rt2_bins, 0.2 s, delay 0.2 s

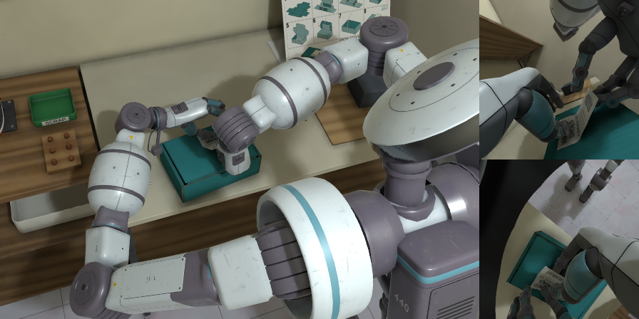R 554 145 940, 83 3 -56, -55 -11 -83, 19, tips 19 28 153, 29 67 155, 6 66 155. L 642 141 921, 0 -63 -78, -16 77 -62, 30, tips 25 -33 152, 30 -83 155, 5 -83 155. Base. Camera -217 465 1995, 54 -26 -80, -35 -93 7

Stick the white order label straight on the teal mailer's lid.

0 128 128 129 128 128 128 219 128 128 128 128 128 128 128 128 128 128 128 128 128 128 128 118 127 127 128 128 128 128 128 128 128 128 128 128
